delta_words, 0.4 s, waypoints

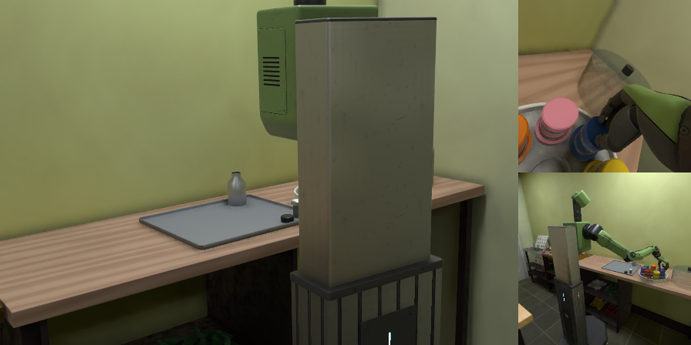R 311 386 1920, 0 100 1, 62 -1 78, 21, tips 14 29 124, 24 64 125, 6 65 125, -10 40 66. Base. Camera 496, -1 21 98, 100 3 0

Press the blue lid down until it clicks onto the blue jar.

R left 4 down 12 near 4 ccw 1 close 1t501501500i500499500m500500500r500499500 B500500500
